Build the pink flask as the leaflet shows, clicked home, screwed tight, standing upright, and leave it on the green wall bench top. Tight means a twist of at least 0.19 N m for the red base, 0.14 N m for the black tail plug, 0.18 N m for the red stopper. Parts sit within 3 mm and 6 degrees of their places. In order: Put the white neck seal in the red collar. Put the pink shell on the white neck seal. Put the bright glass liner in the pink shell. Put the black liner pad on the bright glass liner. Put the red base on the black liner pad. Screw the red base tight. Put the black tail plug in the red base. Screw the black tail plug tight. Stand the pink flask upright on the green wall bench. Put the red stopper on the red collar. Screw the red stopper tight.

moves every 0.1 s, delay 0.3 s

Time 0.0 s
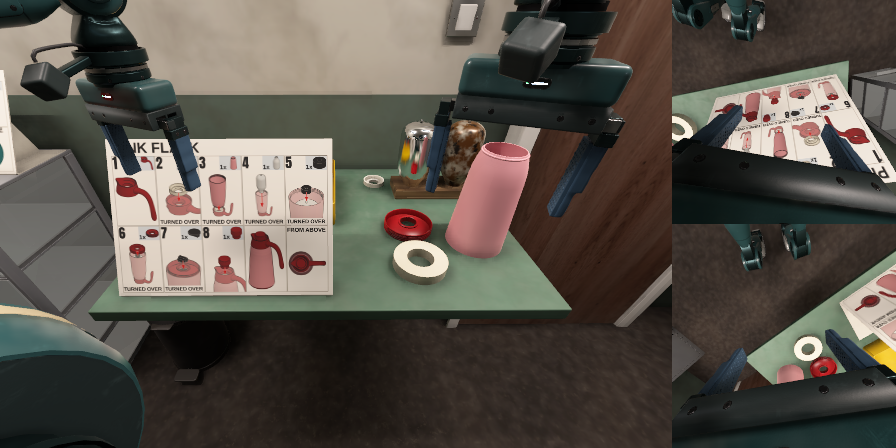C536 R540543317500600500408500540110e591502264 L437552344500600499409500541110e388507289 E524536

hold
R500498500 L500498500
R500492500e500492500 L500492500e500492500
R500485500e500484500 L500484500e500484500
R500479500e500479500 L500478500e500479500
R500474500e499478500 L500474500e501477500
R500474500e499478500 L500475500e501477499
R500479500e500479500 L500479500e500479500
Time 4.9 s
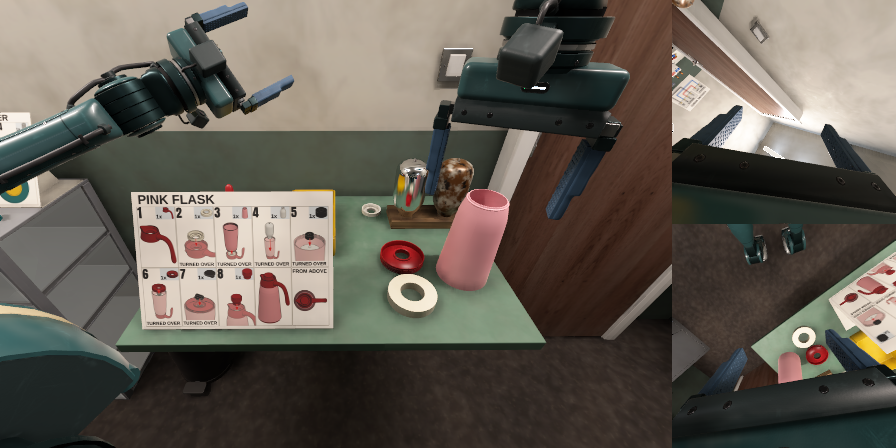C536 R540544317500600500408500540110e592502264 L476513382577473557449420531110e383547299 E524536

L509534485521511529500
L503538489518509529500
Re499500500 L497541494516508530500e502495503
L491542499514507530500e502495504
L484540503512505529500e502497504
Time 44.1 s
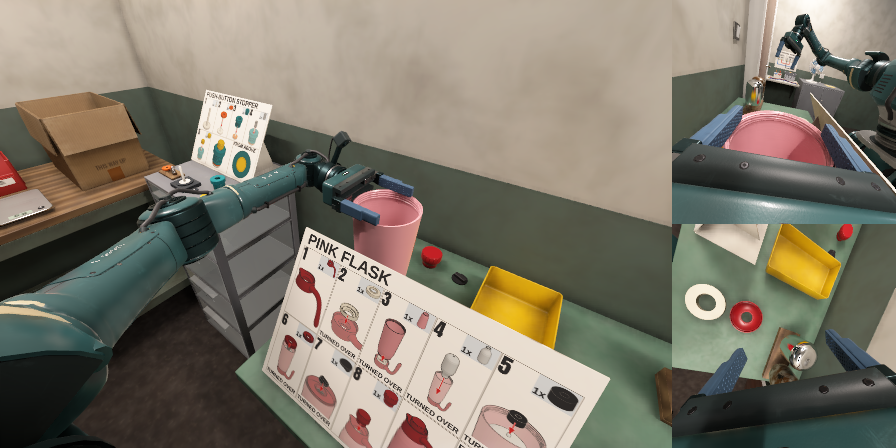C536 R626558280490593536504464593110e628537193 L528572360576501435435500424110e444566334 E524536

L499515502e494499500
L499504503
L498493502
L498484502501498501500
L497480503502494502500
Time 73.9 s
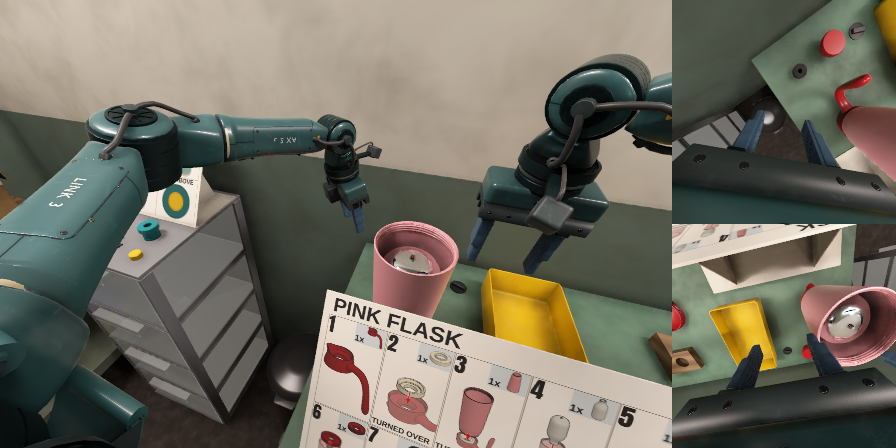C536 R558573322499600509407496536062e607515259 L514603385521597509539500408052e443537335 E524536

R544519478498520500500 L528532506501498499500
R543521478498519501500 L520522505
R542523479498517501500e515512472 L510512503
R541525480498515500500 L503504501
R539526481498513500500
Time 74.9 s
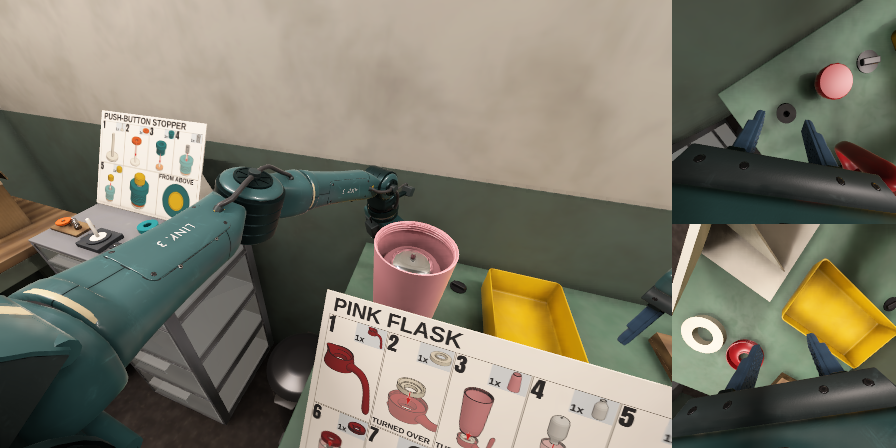C536 R606596299499600503454497589062e628529226 L535627389523597511543500410052e471555332 E524536

R538530482499509499500
R538528482500509499500
R539528481500509500500
R539526481499509500500e502517490
R532520485499508499500e501513493
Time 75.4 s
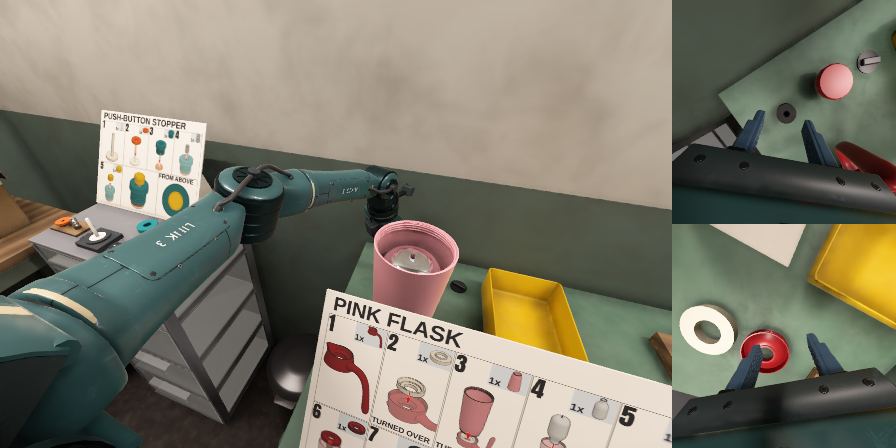C536 R627614289500600501470499595062e630536217 L535627389523597511543500410052e470554332 E524536

R523513489500506499500e500504495
R512506494e500500498
Re500500499
hold
hold
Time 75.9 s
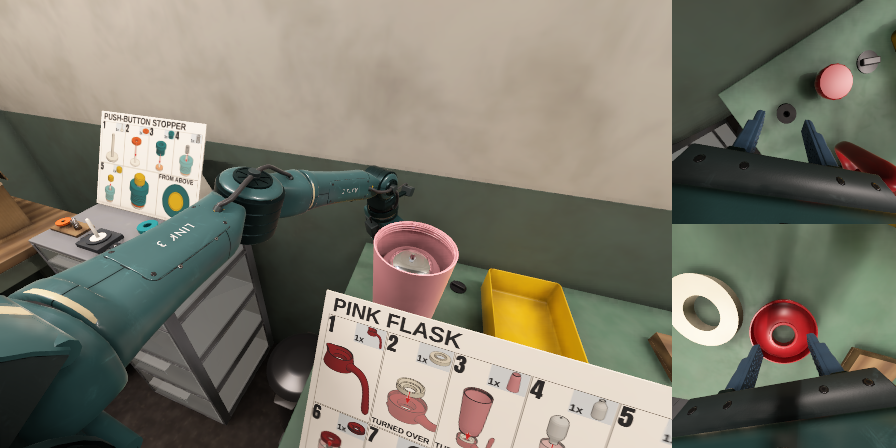C536 R645627280500600500485500599062e631543212 L535627389523597511543500410052e470555332 E524536

L501508499
R500500500 L502516498
L503521497
L503522497
L502520498
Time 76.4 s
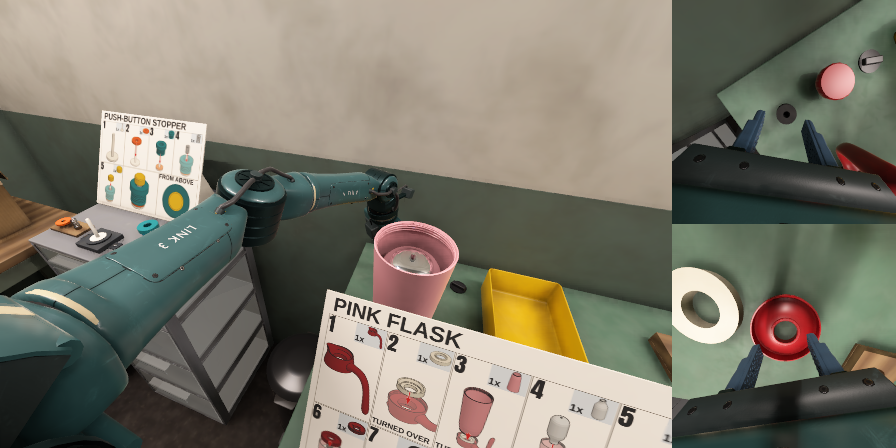C536 R646627279500600500485500599062e631543212 L536630389523597511543500410052e471555332 E524536

L501515499
L500512500
L500509500
L500505500
hold
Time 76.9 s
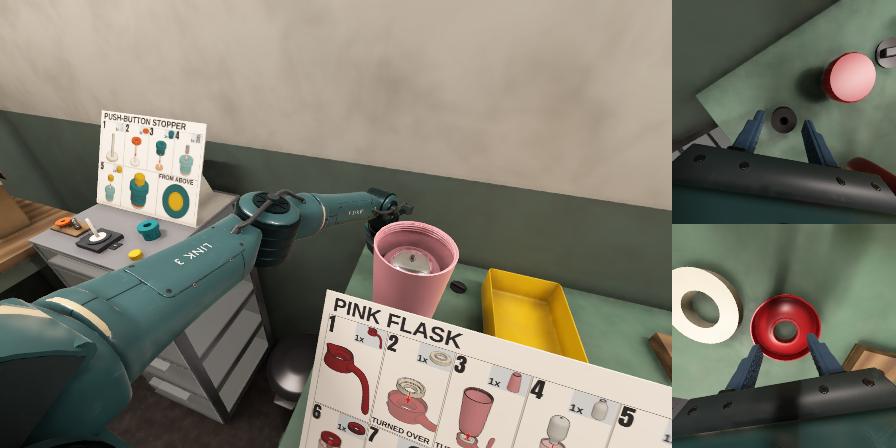C536 R646627279500600500485500599062e631543212 L537640388523597511543500410052e475562329 E524536

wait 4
L500499501
hold
hold
hold
L501500500500500500478
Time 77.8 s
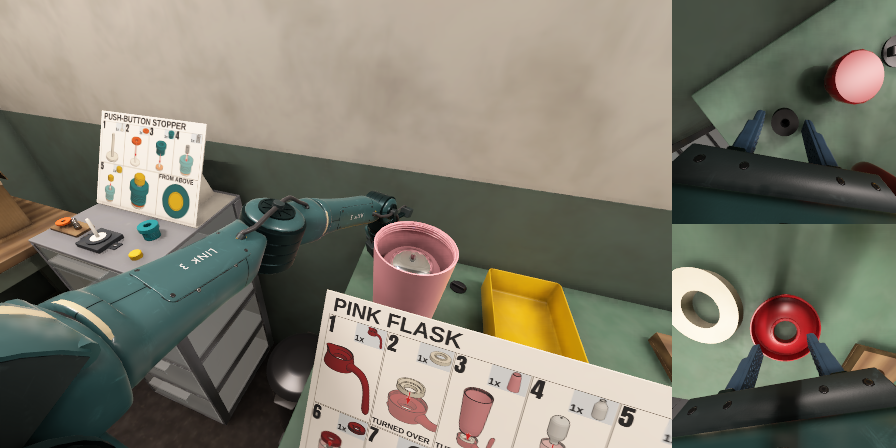C536 R646627279500600500485500599062e631543212 L537641388523597511543500410052e477564328 E524536

hold
hold
hold
hold
hold
hold
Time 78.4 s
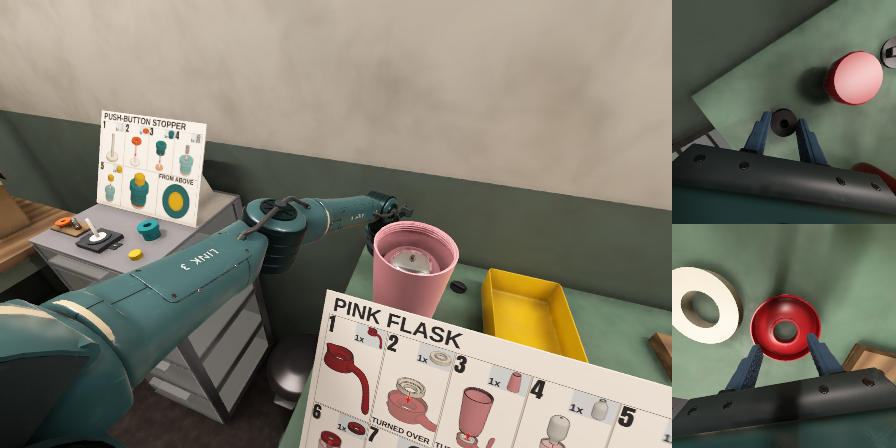C536 R646627279500600500485500599062e631543212 L537641388523597511543500410035e478564328 E524536

hold
L499491500
L499480500500501500500
L500468499500506500500
L500459496499512501500
L499452494499516501500
L499448492500517500500
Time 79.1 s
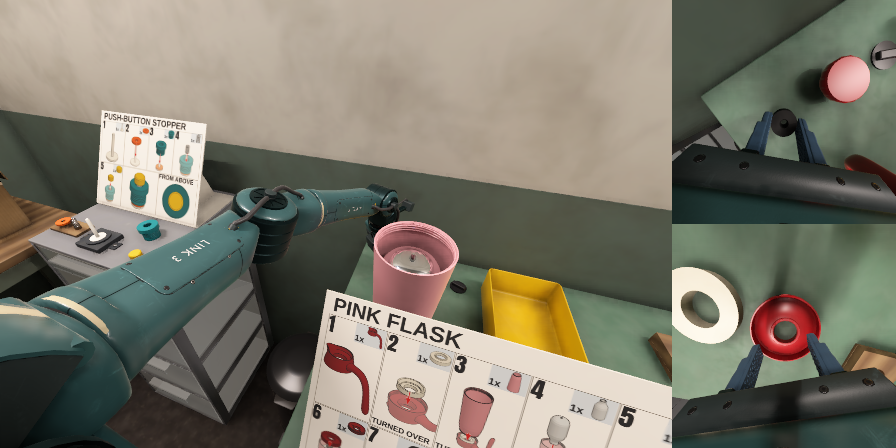C536 R646627279500600500485500599062e631543211 L537635388523597511541500409033e475561330 E524536

L498447488500515500500
L497448484499512500500
L498449481499509500500
L498450480499506500500e483469499
L498450478499505500500
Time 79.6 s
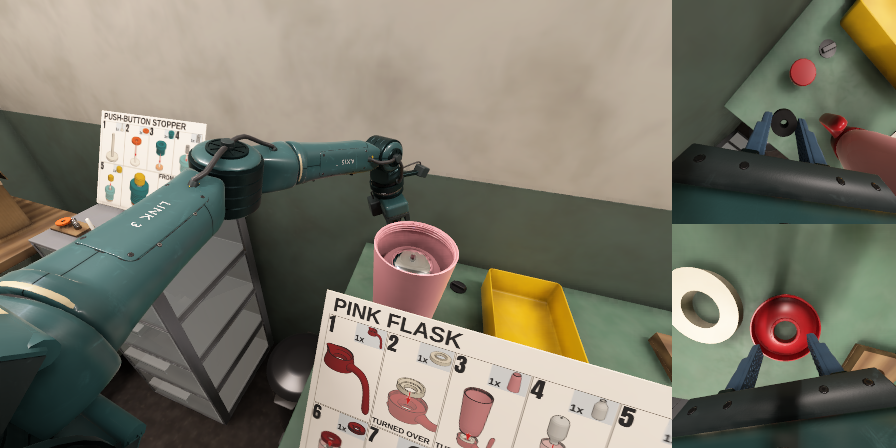C536 R646627279500600500485500599062e631543212 L536608383525597504514501401033e465546334 E524536

L497452476500504500500
L497455472500503500500
L497460467499502500500
L496469460499503500500
L495479455499503500500
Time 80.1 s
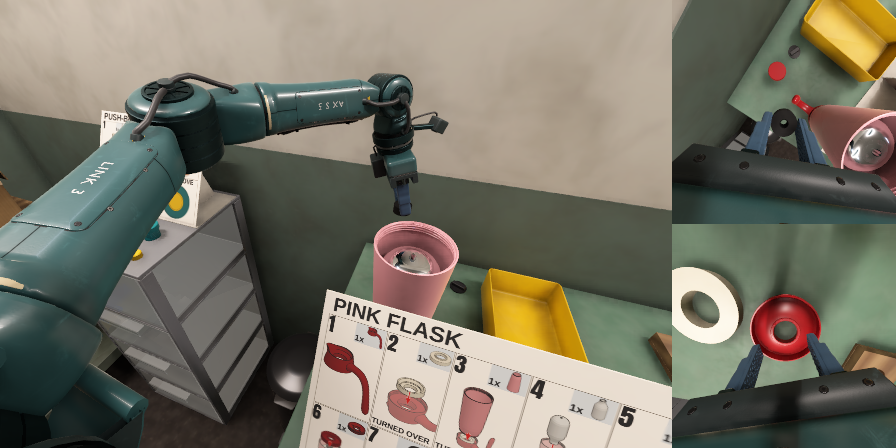C536 R646627279500600500485500599062e631543212 L534580371525597502503501400033e455530334 E524536

L495490451499503500500
L495500451499503500500e483491496
L496505460
L497506473500501500500
L499504487
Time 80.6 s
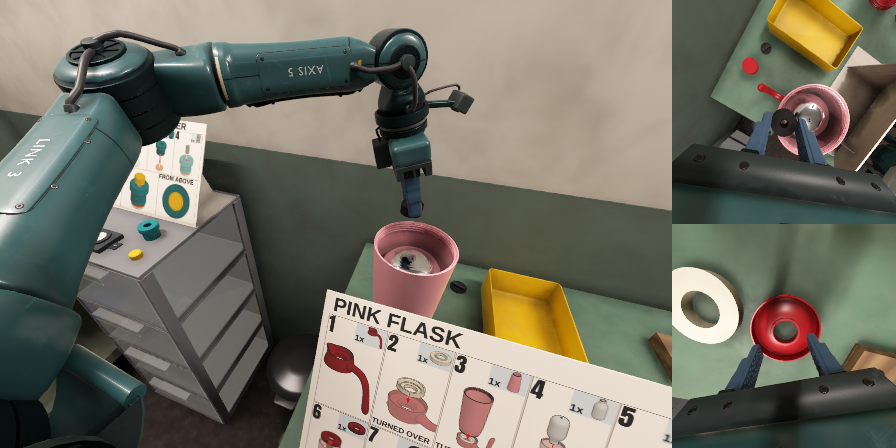C536 R646627279500600500485500599062e631543212 L531568347526597500497501400033e445520332 E524536

L500501496
L500500499499500500500
hold
L500501500
L503504499
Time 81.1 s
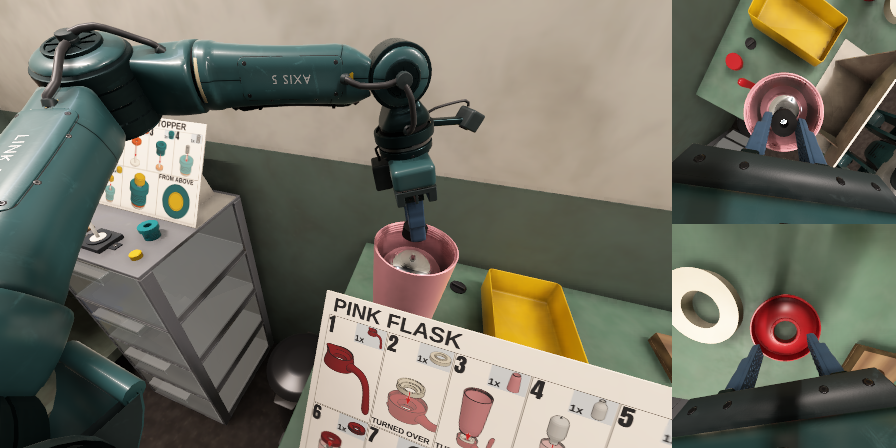C536 R646627279500600500485500599062e631543212 L530570337526597500496501400033e441519331 E524536

L505508497
L503513498
L501518499
L500518500
L500516500
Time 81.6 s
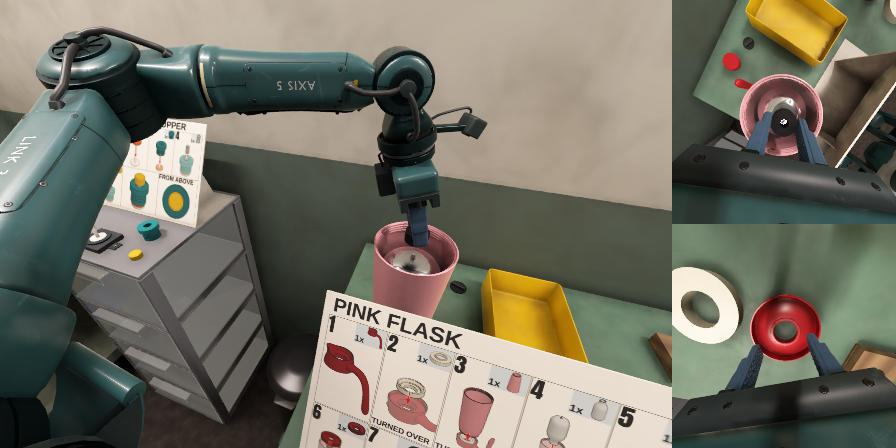C536 R646627279500600500485500599062e631543212 L531572336525597499496500400033e442519331 E524536

L500512500
L500508500
hold
L500501500
hold
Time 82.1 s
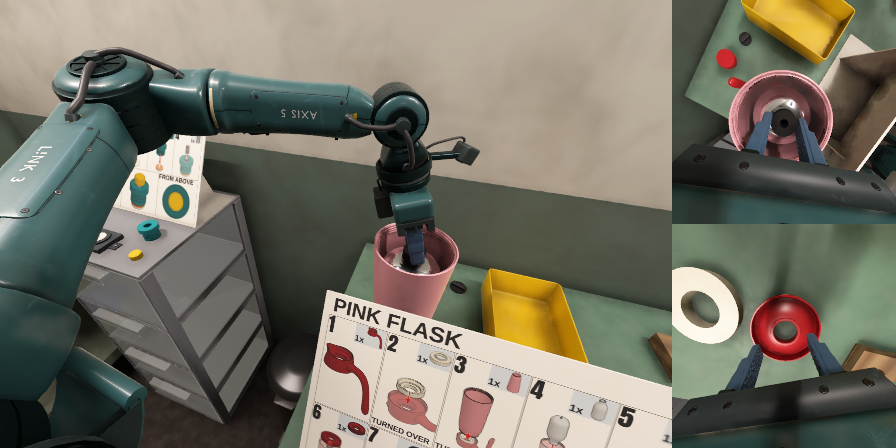C536 R646627279500600500485500599062e631543212 L531581336526597499496500400033e442523332 E524536

hold
R500506501
R499513502
R499518502
R499520502
R499517501
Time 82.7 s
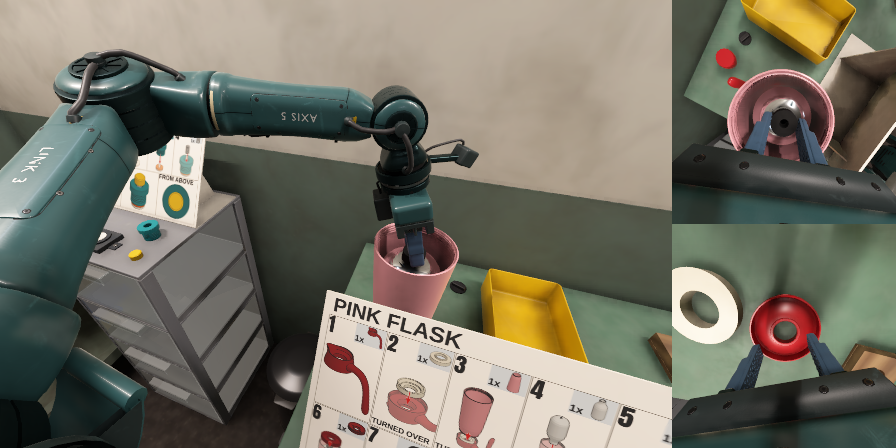C536 R646627280500600500485500599062e631543212 L531581336526597499496500400034e442524333 E524536

R500513501
R500510500
R500507500
R500504500
hold
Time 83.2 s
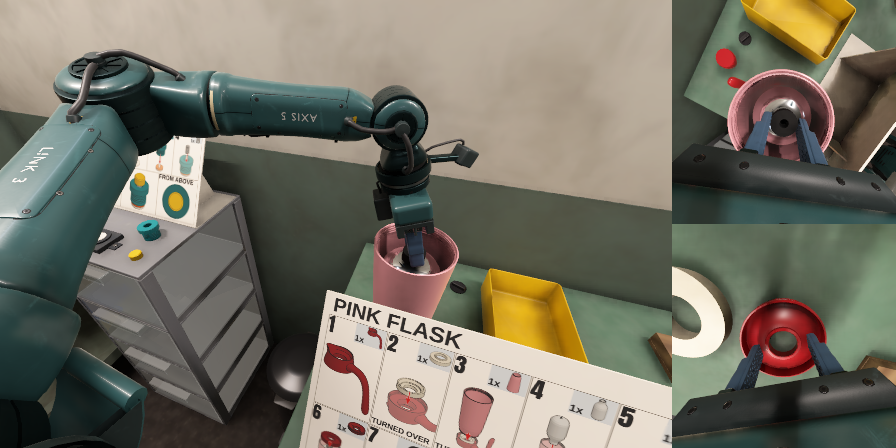C536 R646637280500600500486500599062e631546216 L531581336526597499496500400035e442524333 E524536

hold
R500500500500500500460
R500500500500500500460
R500500500500500500460
R500502500499500500460
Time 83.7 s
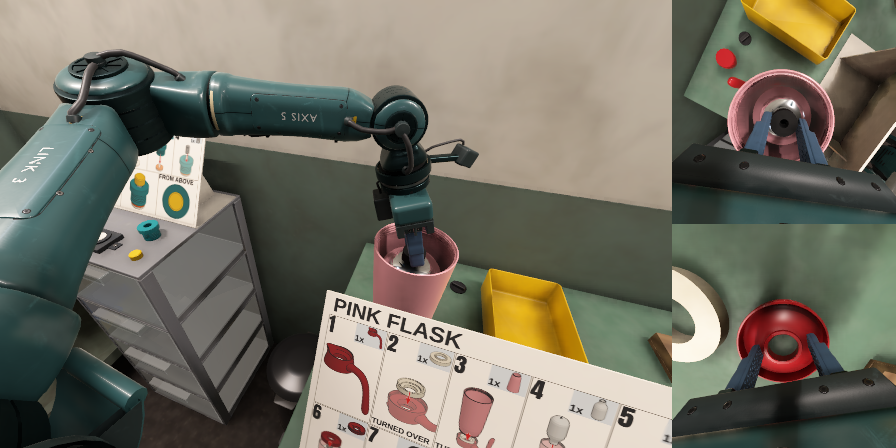C536 R646639280500600500486500599061e631547217 L531581336526597499496500400035e442524333 E524536

R500501500499500500490
R500502499500500500490
R500502499500500500490
hold
hold
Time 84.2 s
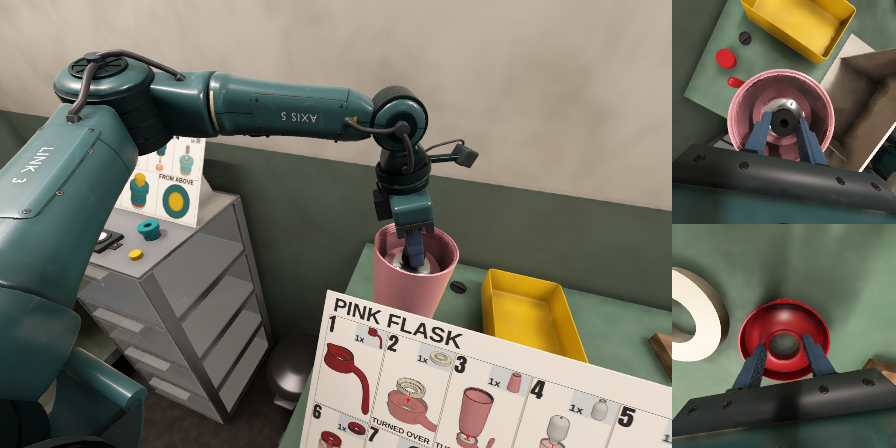C536 R646639281500600500486500599051e631547217 L531581336526597499496500400035e442524333 E524536

hold
hold
L500500500500500500515
hold
hold
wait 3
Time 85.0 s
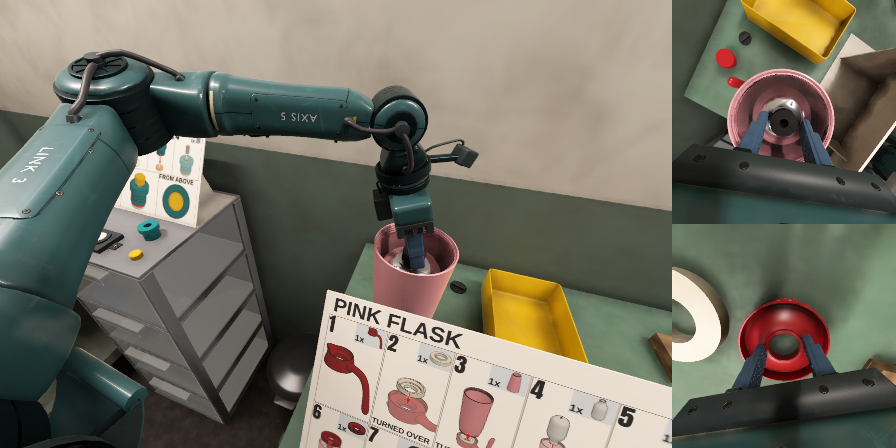C536 R646639281500600501486499599051e631547217 L531581336526597499496500400048e442524333 E524536

R500497500 L501496501
R500488500 L501488501
R500476500500498500500 L500479500
R500464500500493501500 L499473499
R500456501499488501500 L499473499500500498500
R499451501499484500500 L499477501499501495500e490493496
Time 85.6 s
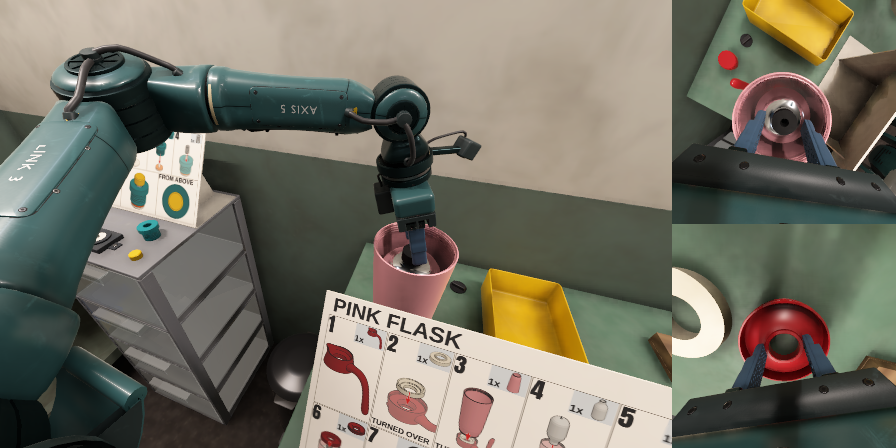C537 R646635280500600500485500599051e631546216 L531577336526597499496500400050e442523332 E524536

R498448501500481500500 L491481504498502489500
R498448501500479500500 L480483508498502480500
R497447502500478500500e499487497 L469486512497503474500
R496447502499477500500e498484498 L462489515497503473500
R495448503499475500500 L459490517497503474500
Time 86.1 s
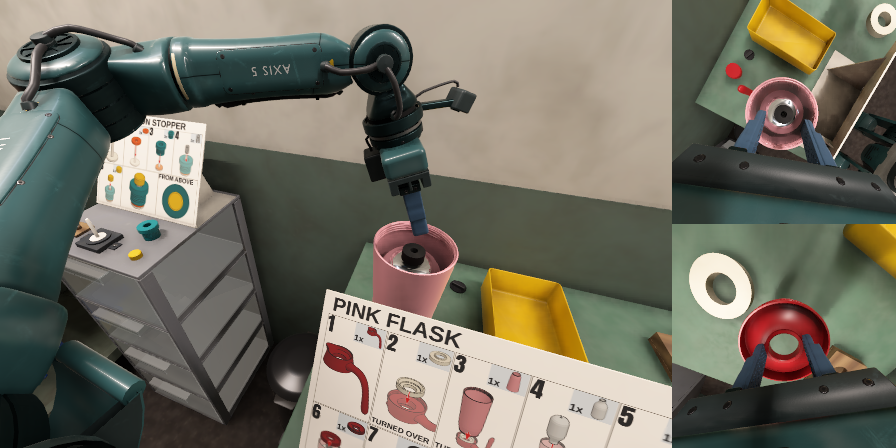C536 R645609281500600501458499591051e631540209 L528564337538592497494499400050e436519330 E524536

R493450504499475501500 L458491516497503475500
R492457504500478501500 L457493516498502475500
R492469504500484500500 L456494517498502477500
R494482502500490500500 L456496517498502479500
R498494501500496500500 L457500517499502481500
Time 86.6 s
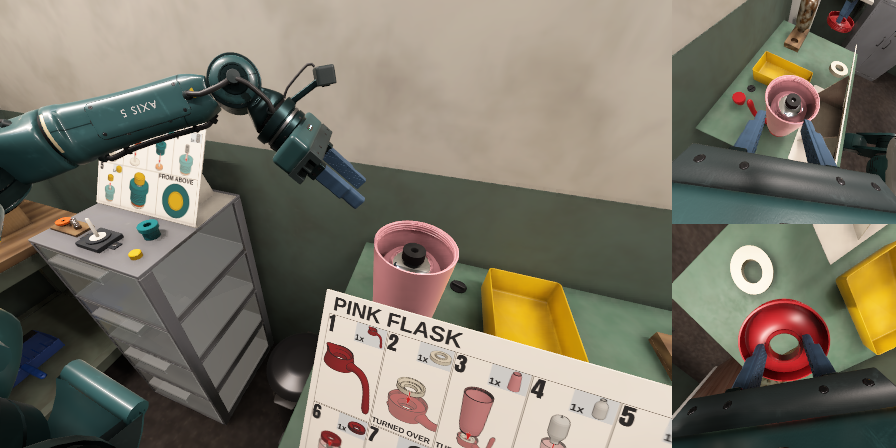C536 R643583282500600500424500565051e630533208 L510558345575566490489498401050e402537319 E524536

L464500514499501484500
L474499510499501487500
R500500500 L485498506500501491500
L494499502
hold
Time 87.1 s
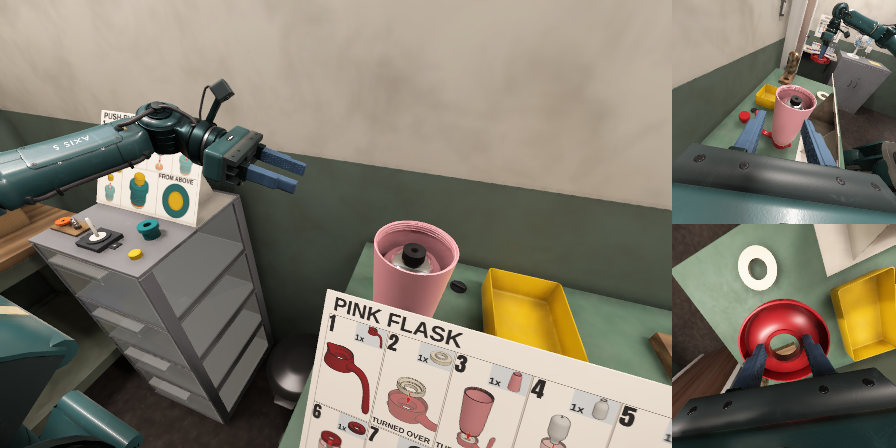C536 R641574283500600500414500551051e630530209 L485556354595529486486500401050e386546304 E524536

hold
hold
hold
L501501499
hold
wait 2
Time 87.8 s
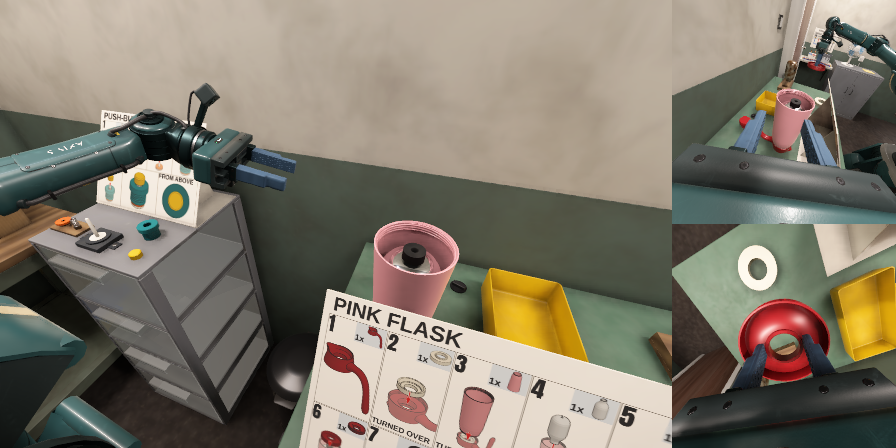C536 R640574283500600500414500552051e630530209 L482556355596524486485501401050e385546302 E524536

B500500503
B499502512
B497504525
B496506538
B495508550
B494510559
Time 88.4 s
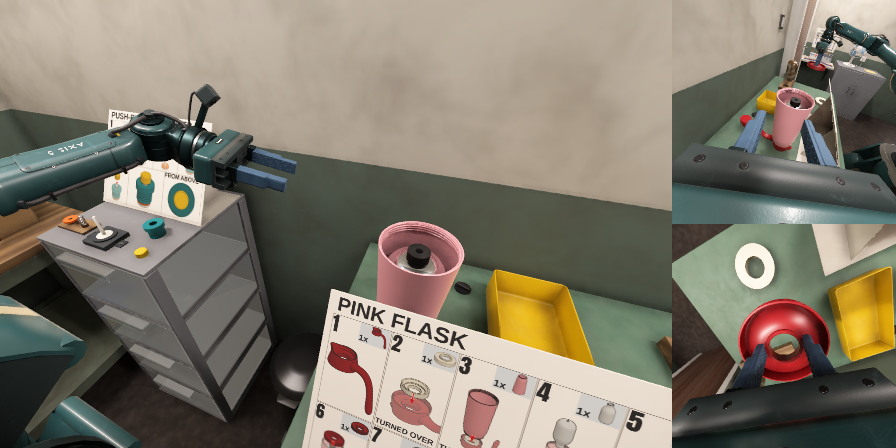C536 R640574283500600500414500552051e629530208 L482556355596525486485500401050e386546304 E524536

B492511565
B492511570
B492511573
B492511573
B492511569
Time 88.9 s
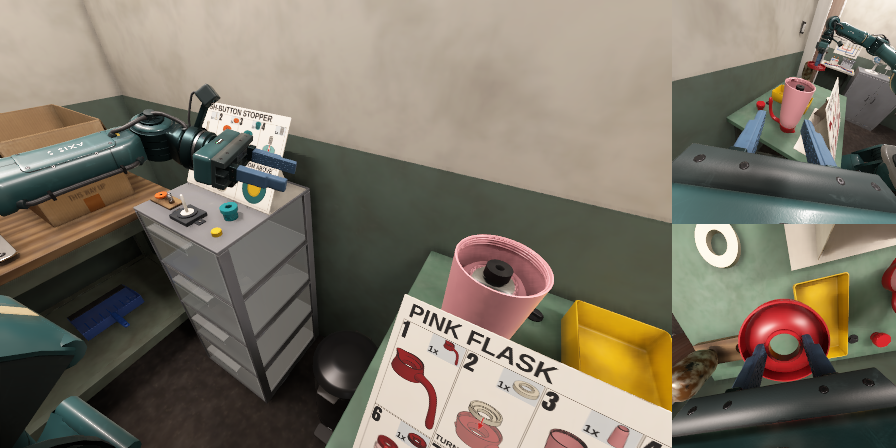C537 R640574283500600500414500552051e630530206 L482556355596524486485500401050e388546305 E524536

B493510565
B494508556
B495507547
B496506536
B498504524
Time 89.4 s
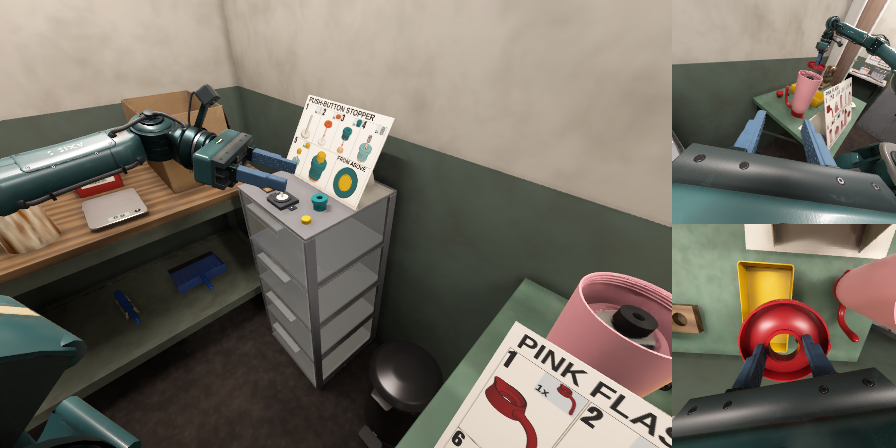C536 R641573283500600500414500552051e630530209 L482556355596524486485501401050e385546302 E524536

B499502511
hold
hold
hold
hold
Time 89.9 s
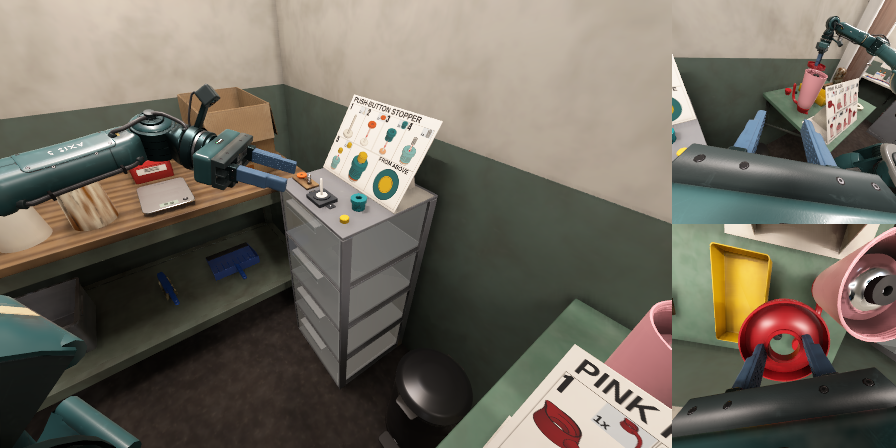C537 R641573283500600500414500552051e630530209 L482556355596524486485500401050e385546302 E524536

R496494501500496500500 L507506497500501500540
R492488503500492500500 L517512492500502500540
R485485505500489500500 L528519487500504500540
R479485507500488500500 L536525483500506500540
R472488510500487500500 L541526481500506500538
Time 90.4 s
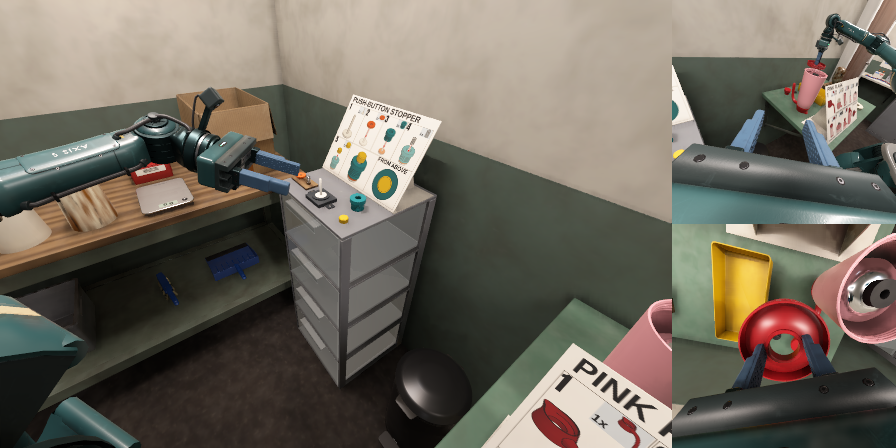C536 R639572283500600500412500548051e630530209 L485558354596524485484501401059e386546303 E524536

R468492511499488500500 L543524480500506500500
R475495508499491500500 L543522479500507500500
R485497504500494501500 L543522480499507499500e526511523
R493499501500497501500 L544522480499506499500e529510523
L543523480500506500500
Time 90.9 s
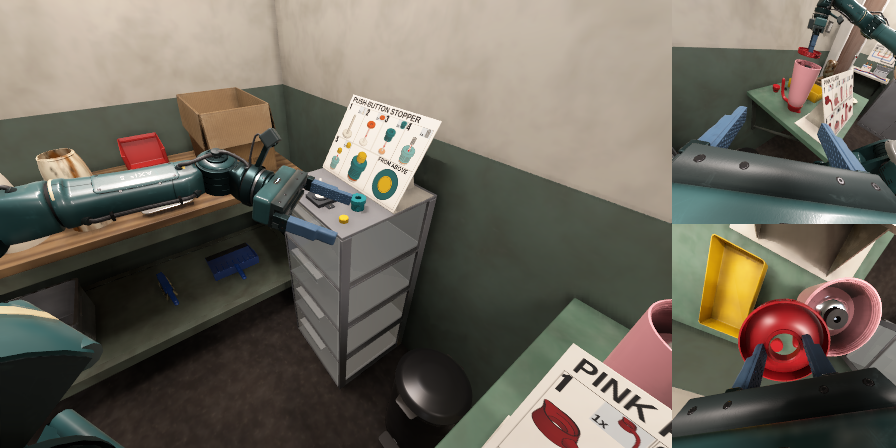C536 R627566287500600500404500529051e629527214 L503569345594524475474500403099e393551312 E524536

L541525480500505500500
L541526480500504500500
L541527480500504500500
L540528481500504500500
L540529481500504500500
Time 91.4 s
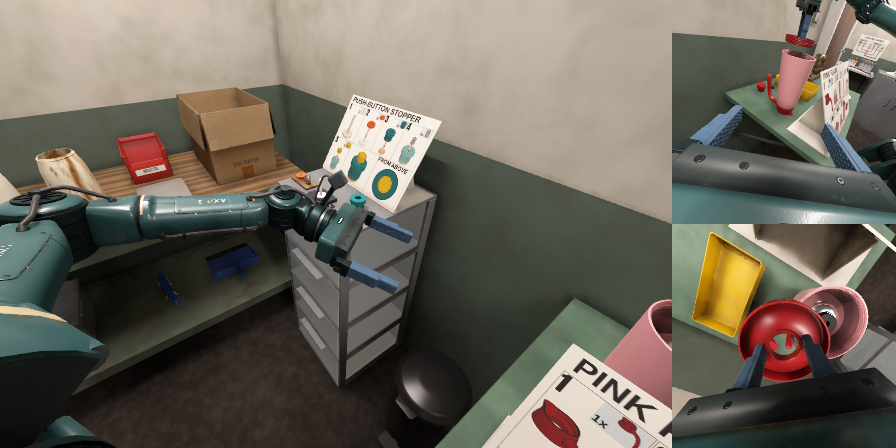C536 R623565288500600499403500523051e629526215 L530584333590523463462500407110e410558324 E524536

L540528481500504500500e540518507
L540528480500504499500e542518505
L540527480500504499500e542519501
L540527480500504500500
L541526481500504500500
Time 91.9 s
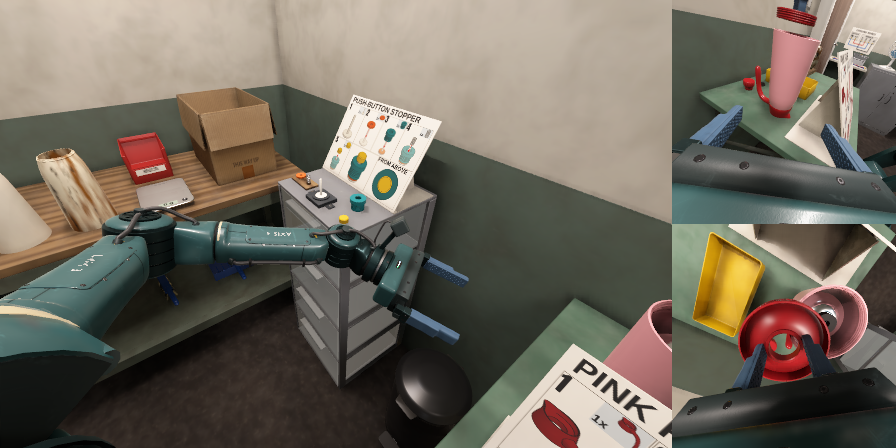C536 R623565288500600499403500523051e629526215 L552599322587522455454500411110e431570330 E524536

L541526481500504500500
L540526481500504500500
L540525481500503500500
L537523482500503500500
L530519485500503500500
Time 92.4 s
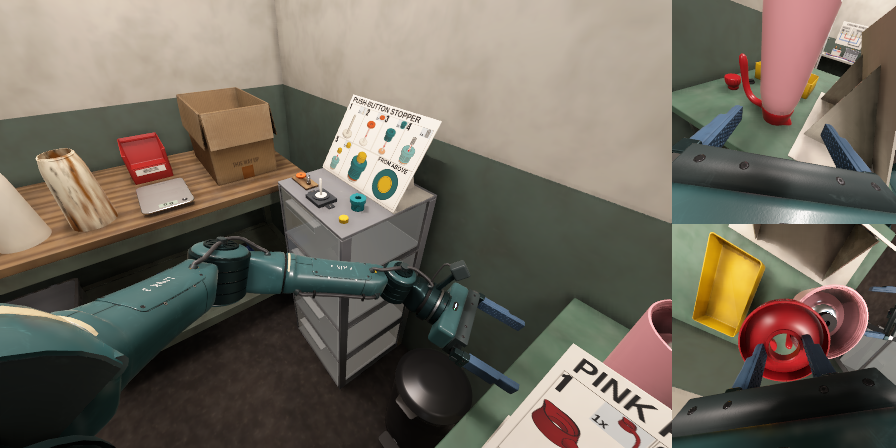C536 R623565288500600499403500523051e629526215 L575614310583521448447500415110e456581327 E524536

L521513490
L511506495
L503502499
hold
hold
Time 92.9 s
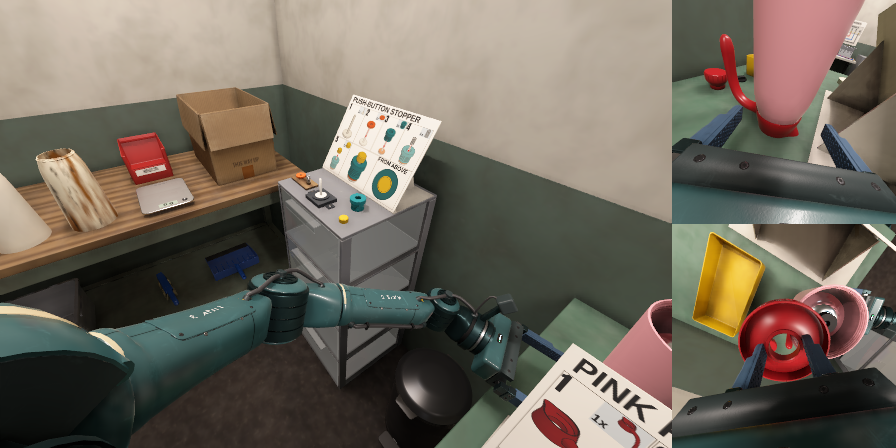C536 R623565288500600499403500523051e629526215 L591624302580521444442500418110e478587317 E524536

E498500
E485502
E460506
E429511
E398516
E373520
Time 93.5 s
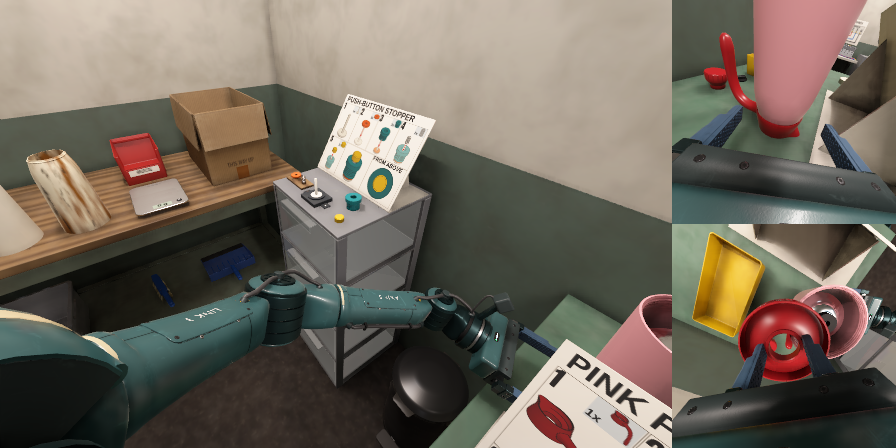C537 R621565292500600499402500520051e629526220 L589624305582521447446500416110e476588315 E522537

E357523
E351524
E355523
E369521
E393517
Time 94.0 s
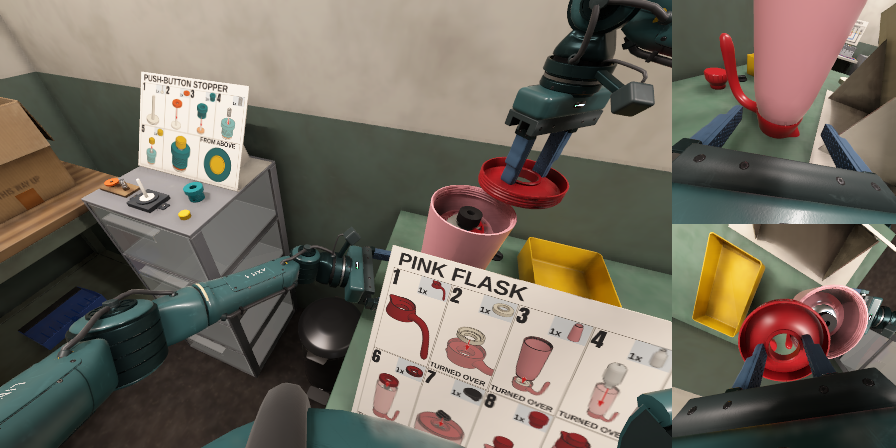C542 R562563352500600499409500459051e611524298 L529623344598521504504500400110e431586287 E486542

E424512
hold
hold
hold
hold
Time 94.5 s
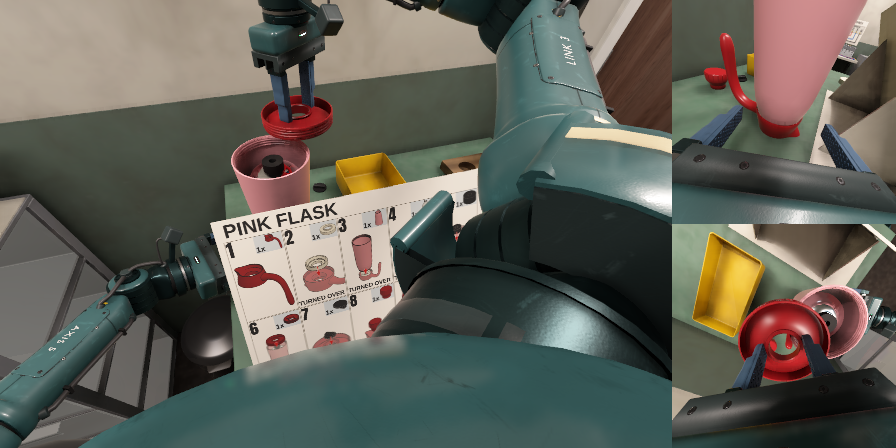C548 R480561367500600500449500414051e551522351 L457621341577521560562500421110e411584237 E451548

hold
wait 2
L506500507
L512501514
L517502518
L519504518
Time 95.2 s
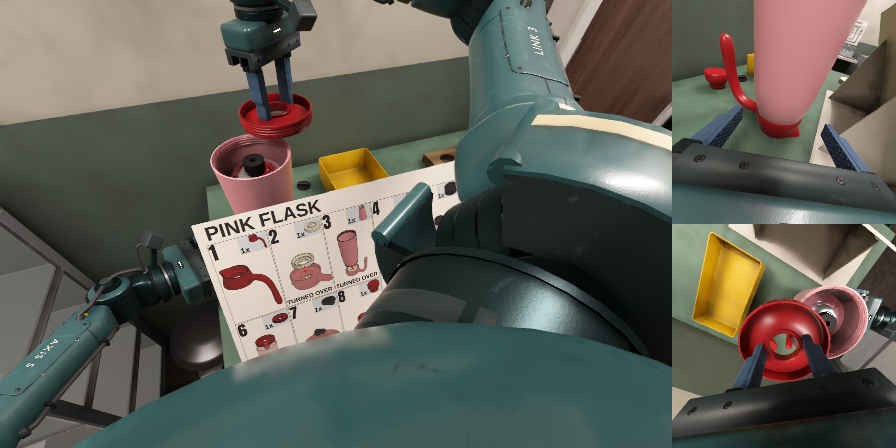C548 R474561366500600500453500412051e547522353 L453621339575521563565500424110e411584234 E449548

L520505517
L519504516500500500500
L514499512
L509493508
L505491506
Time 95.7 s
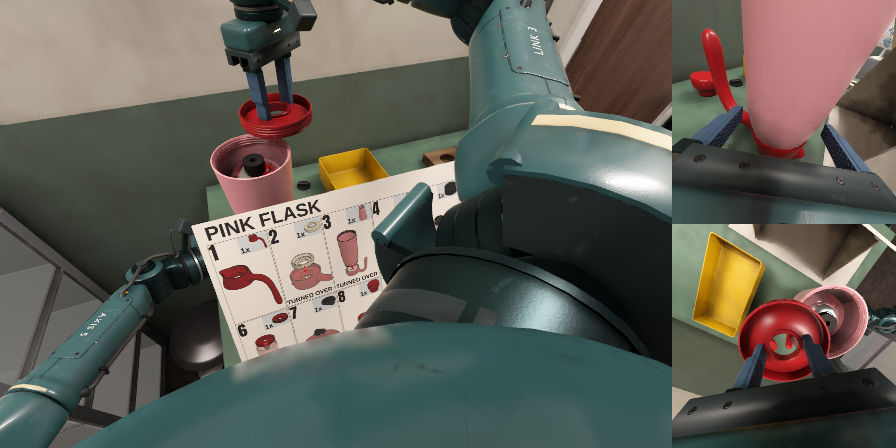C548 R475561366501600500453500412051e547522353 L462622348575521563565500424110e422584244 E449548

L505491504
L503495502
hold
L500500500
hold
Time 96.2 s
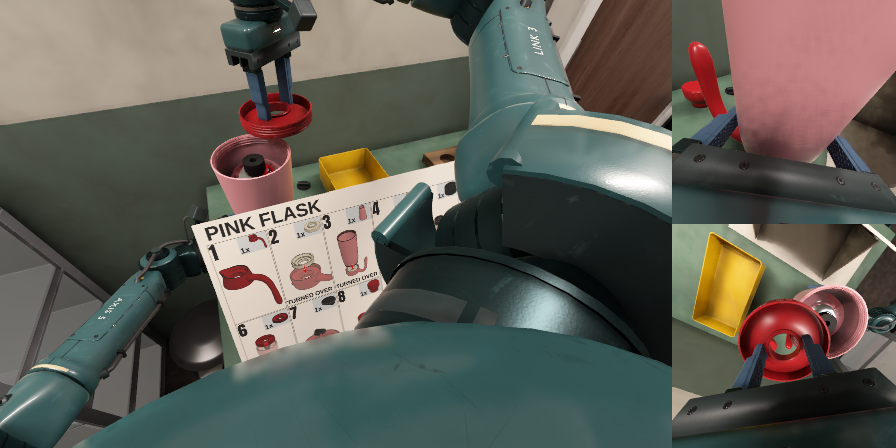C548 R474561366500600500453500412051e547522353 L468619353575521563565500424110e426582248 E449548

L500500500500500500460
L500500500500500500460
L500500500500500500460
L500500500500500500490
L500500500500500500490
L500500500500500500490
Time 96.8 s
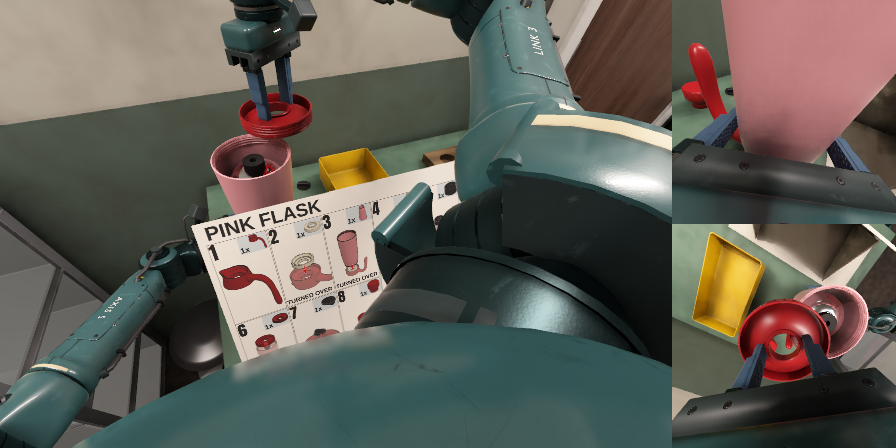C548 R475561366500600500453500412051e547522353 L468619353575521563565500424107e426582248 E449548

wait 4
R495500493
R490500485
R485501476e491493500
R483504471e488493500
R484507473e488495500
R487510479500499501500
R492512488
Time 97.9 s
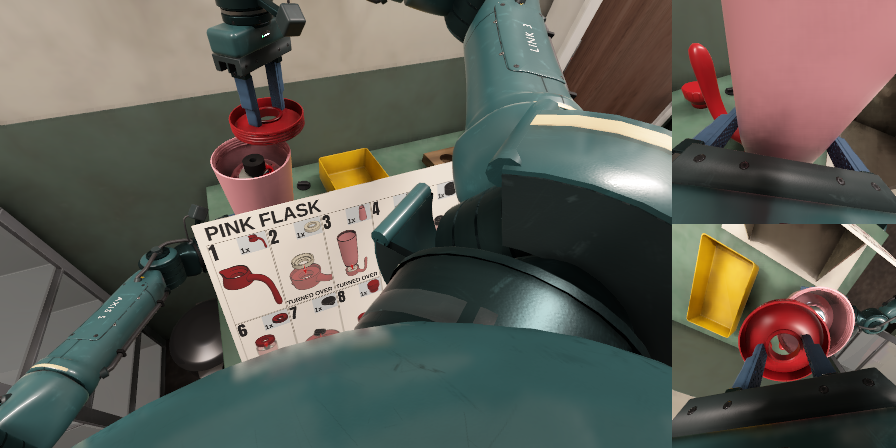C548 R471561360501600500453500412051e544521353 L468619353575521563565500424106e426582248 E449548

R498512496
R500510499
R500507500
R500504500
hold
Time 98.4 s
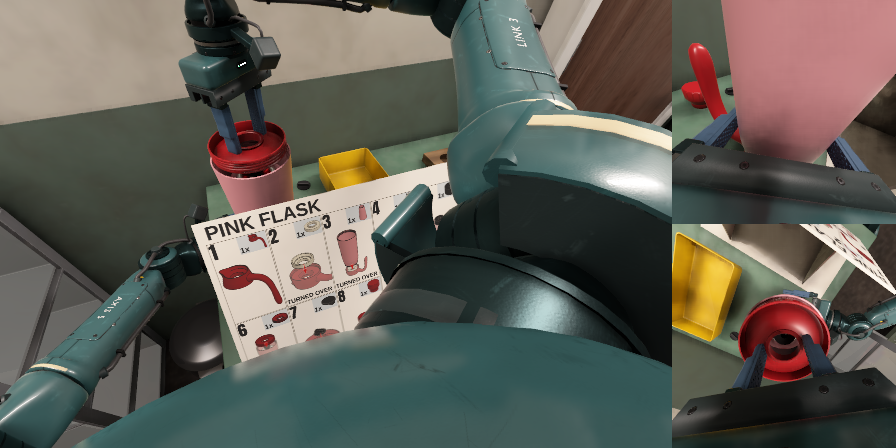C548 R465566350500600500453500411051e540520354 L468619353575521563565500424106e426581248 E449548

hold
hold
R500500500
R500502500
R500504500
R500500500
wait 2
